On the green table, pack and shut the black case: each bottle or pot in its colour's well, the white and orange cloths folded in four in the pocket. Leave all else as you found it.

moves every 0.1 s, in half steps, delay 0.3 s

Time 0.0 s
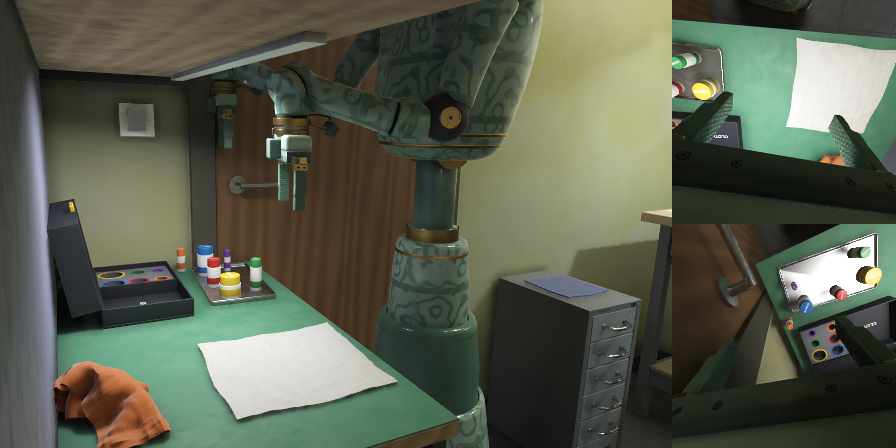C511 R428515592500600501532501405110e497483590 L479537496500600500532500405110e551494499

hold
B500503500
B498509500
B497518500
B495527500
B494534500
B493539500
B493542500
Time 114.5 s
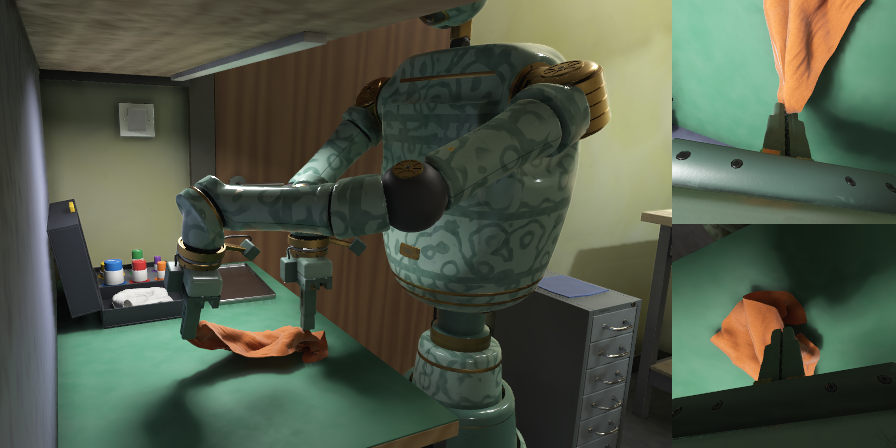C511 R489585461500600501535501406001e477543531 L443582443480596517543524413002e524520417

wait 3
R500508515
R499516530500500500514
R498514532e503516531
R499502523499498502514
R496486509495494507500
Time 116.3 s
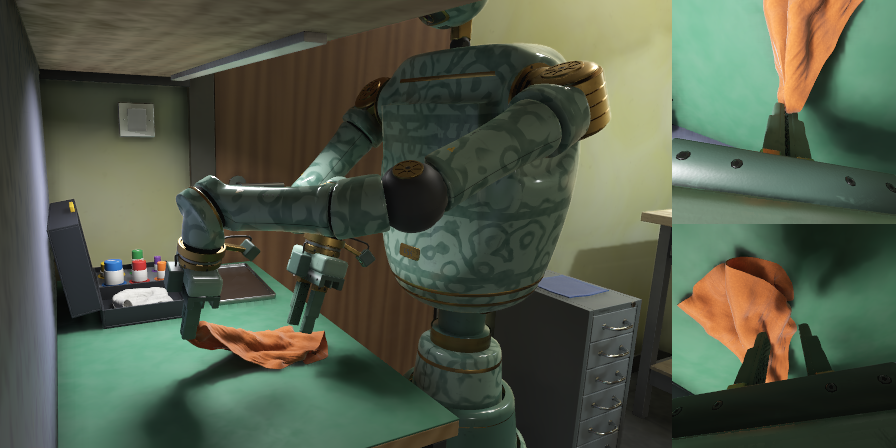C511 R485583456473595482554500416034e479545533 L443582443480596517543524413002e524520417

hold
hold
hold
R503506488502500501500
R506514474504500501500
R508522462503500503500
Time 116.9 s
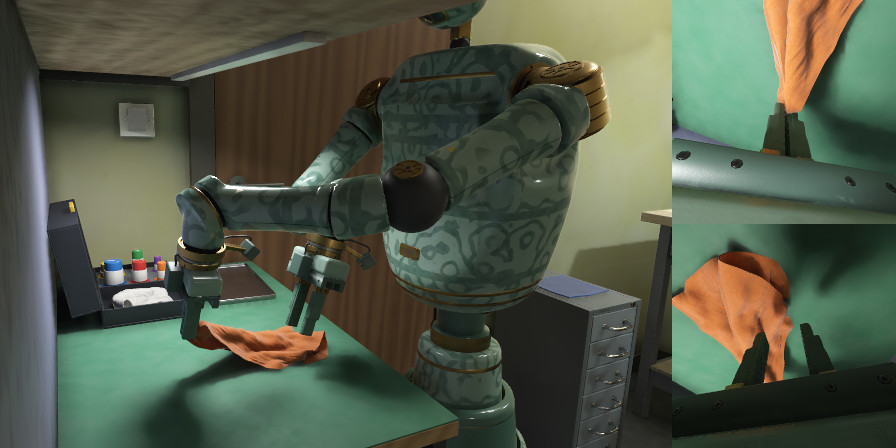C511 R485583455472594481555500417037e479545533 L443582443480596517543524413002e524520417

R508528462503500503500
R506534474
R502536490502500501500
R498528506
R492520516
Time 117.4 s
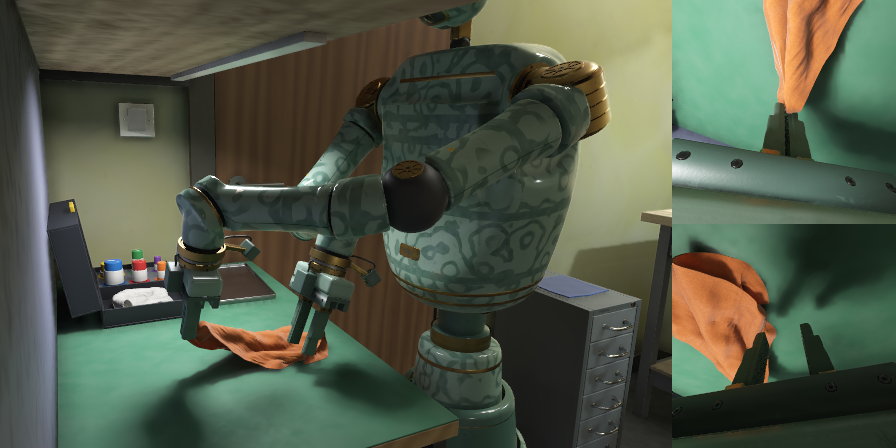C511 R487589447470594484555503417037e482545526 L443582443480596517543524413002e524520417

R488510521
R485504522
R485500522
R488500521
R493500512
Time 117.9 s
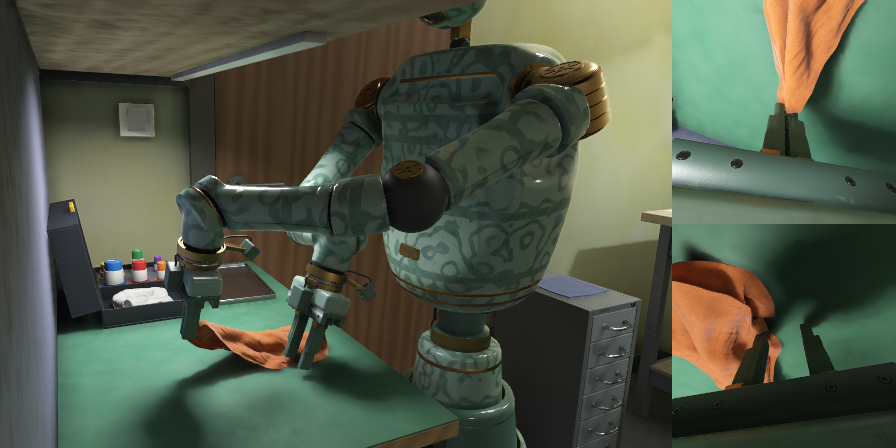C511 R485595450470594484555504417037e483546527 L443582443480596517543524413002e524520417

hold
hold
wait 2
R499506504
R498514506
R500512504
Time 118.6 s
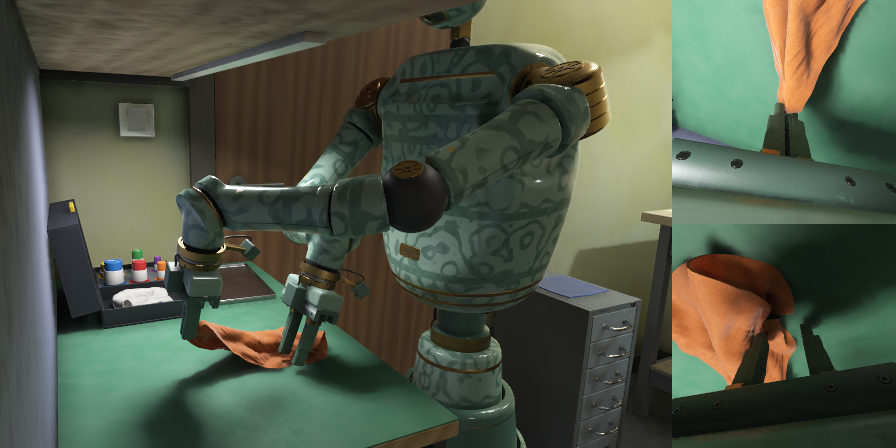C511 R483595453470594484555504417037e481546532 L443582443480596517543524413002e524520417

R501504503
R501504503500500500500
hold
R501504503500500500488
R498504506
R497504507501500498489
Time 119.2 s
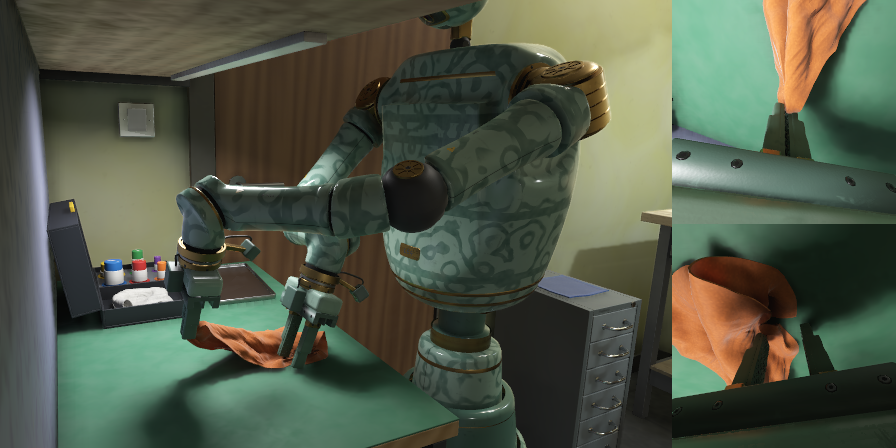C511 R482597454469594484555504417037e481547532 L443582443480596517543524413002e524520417

R496504511
R496504509500500500493
R493504512
R494504510
R496504511
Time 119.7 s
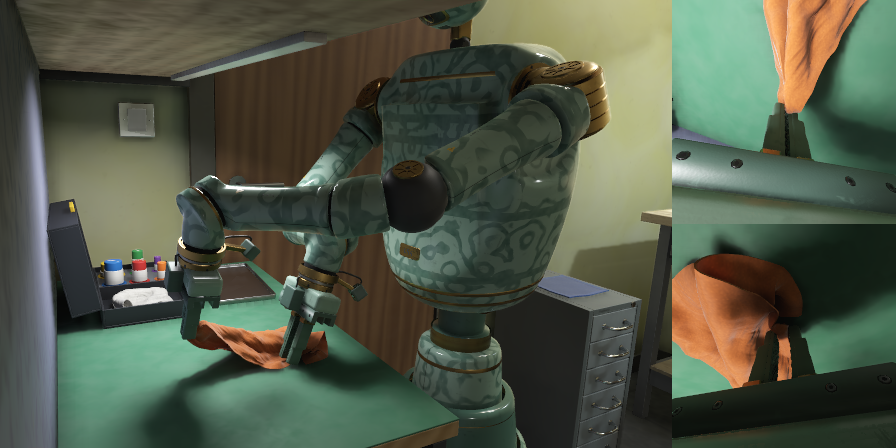C511 R481597455469594484555504417014e480547534 L443582443480596517543524413002e524520417

R496504509500500500495
R495504507
R495504507
R495504507
R497502507
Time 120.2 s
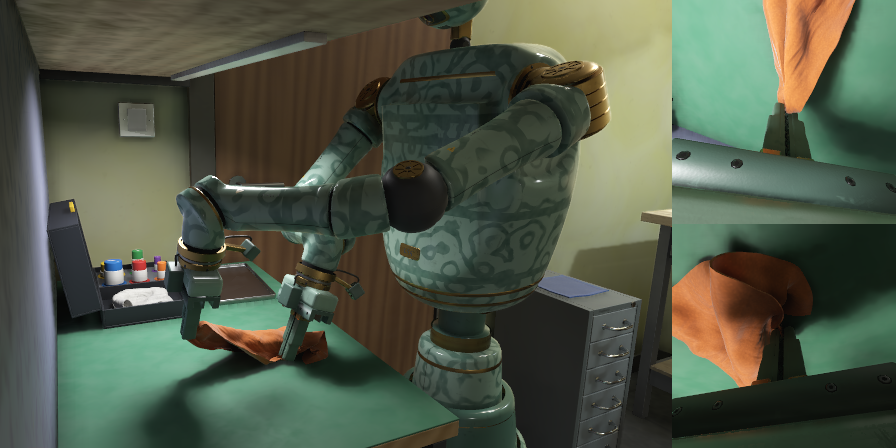C511 R480597457469594483555504417002e479547536 L443582443480596517543524413002e524520417

R497492507
R499480504e492492499
R500466500e490488494
R502460501
R500464500
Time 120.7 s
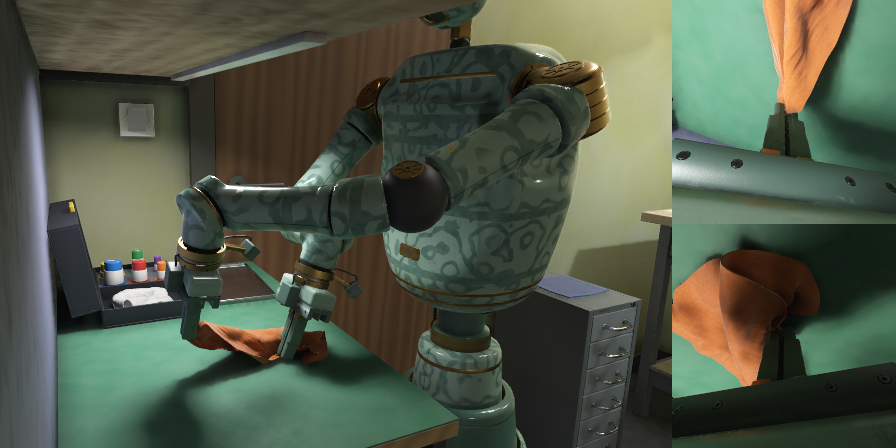C511 R480596458469594484555504417002e479547537 L443582443480596517543524413002e524520417

R500476500
R500486500
hold
hold
hold
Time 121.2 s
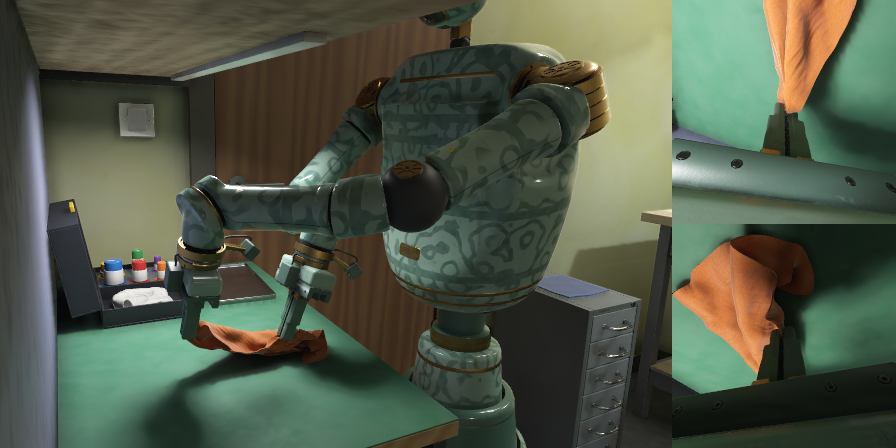C511 R479588458469594484555504417002e477545536 L443582443480596517543524413002e524520417

R504492506500494500500 L509492499500496500500
R508484514500486500500 L519486497501492498500
R508472524501478498500 L531476493503490497500
R509462532501472498500 L540468492506488496500
R510458534500466500500 L547466490507486494500
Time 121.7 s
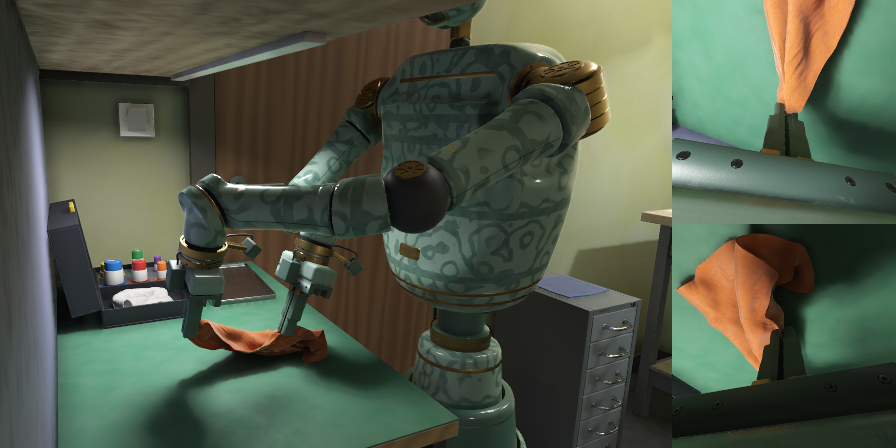C511 R480586459470594483558504419002e476544536 L444581443479596516544524414002e525520416

R511456537500464500500 L549464489507484494500
R513456537501464498500 L550462492509482495500
R514456536501464498500 L550462494509484493500
R513454533501462498500 L552462494507484492500
R513456533501462498500 L553462495507484492500
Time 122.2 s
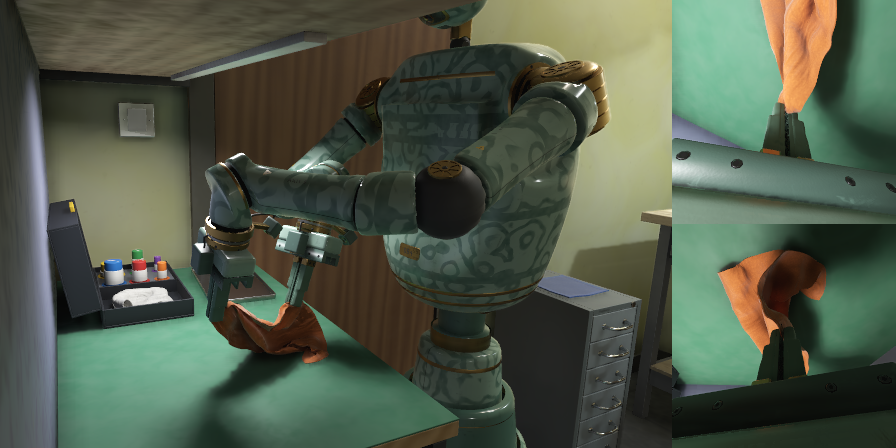C511 R483575468477594475579503439002e470541546 L456572440480596518556526421002e533519404

R512456530501464498500 L556462498507484494500
R511456528500464500500 L557462503507482494500
R511458526501464498500 L560462506509484493500
R510460523501464498500 L561462509509484493500
R510462519501462498500 L562462511507484494500e534484473
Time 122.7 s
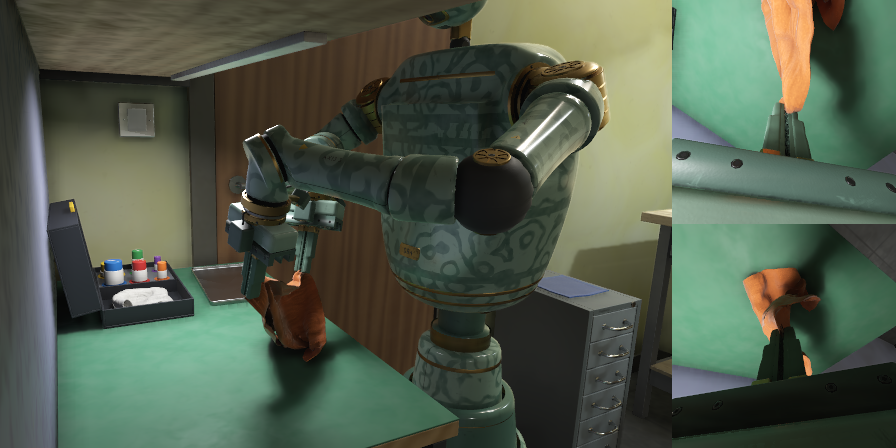C511 R486563477488594468595502469002e464534555 L470562439482596522569528433002e542515393

R511462517501464498500 L563464514507484494500
R509462514500464500500 L566464517507484492500
R510462513500464500500 L567462520507484492500
R508462512499464497500 L568462523509484495500
R508464512499464497500e493484506 L568462523509484495500
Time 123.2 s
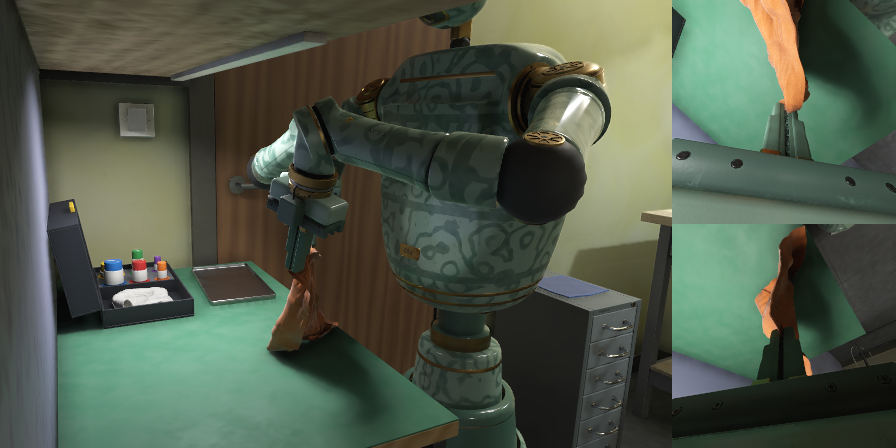C511 R489552482500594466600501503002e459527561 L487552442483595525579529446002e552510384

R508466512501466498500e493484502 L565464521507484492500
R506468511500468500500e492482499 L558468521507486494500
R505476509500476500500 L544476515506490496500
R504484506500484500500 L529484509504492495500
L513490505
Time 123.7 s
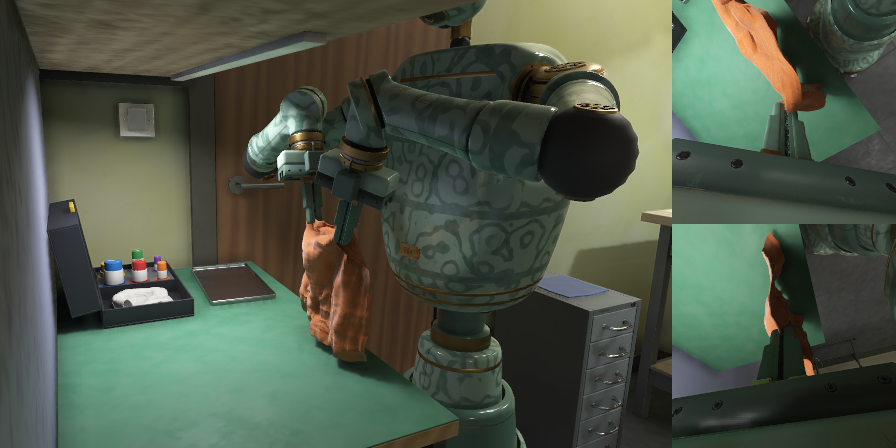C511 R491542486513594468593500536002e456521563 L505542448484594529588527461002e561503379

L505496504
hold
hold
hold
hold
